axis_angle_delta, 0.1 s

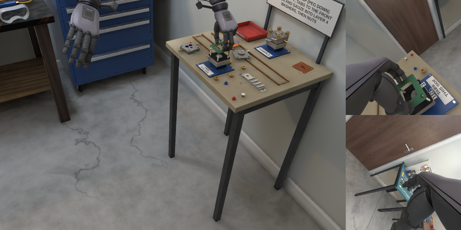R 339 -368 291, -13 -48 -87, 90 -42 10, 96, tips 15 -12 123, 26 105 124, 5 106 125, -16 106 122, -40 102 103. L 385 252 111, 1 1 -100, -95 30 -1, 53, tips 13 -12 124, 23 -78 125, 5 -80 125, -12 -42 55, -28 -39 51. Base. Camera 1108 -761 797, -52 53 -66, 70 72 3

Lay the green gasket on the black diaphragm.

right position: 0.0 0.0 0.0
left position: -0.1 -0.1 -0.1; gripper: 3.8; thumb: 0.3 -2.1 -0.3; index: -0.1 1.0 -0.2; middle: 0.0 1.0 -0.2; ring: 0.0 0.0 0.0; little: 0.0 0.0 0.1
base: 0.0 0.0 0.0
